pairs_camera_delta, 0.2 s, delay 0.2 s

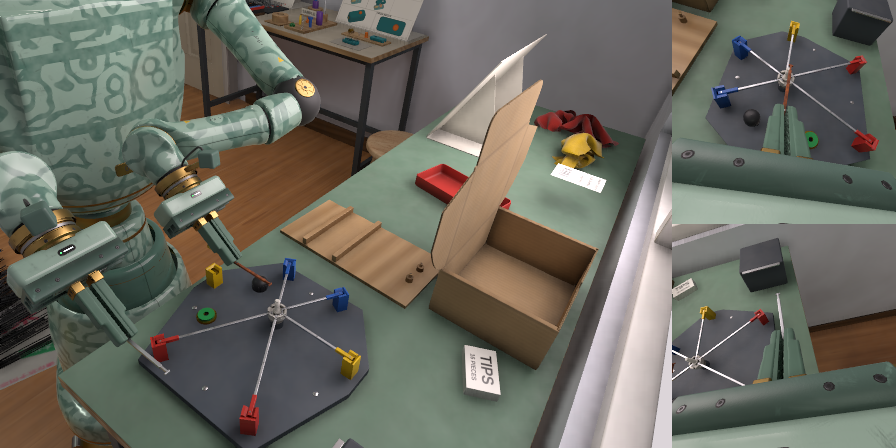R -245 123 528, 61 79 0, -58 45 -68, 3. L -167 50 733, 58 81 4, -58 45 -68, 3. Base. Camera 596, 9 -79 -60

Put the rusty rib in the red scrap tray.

R: position x=+4 y=-5 z=+11 grip=-3 | L: position x=+10 y=-8 z=+6 grip=-3 | base forward=+0 left=+0 turn_left=+0.0
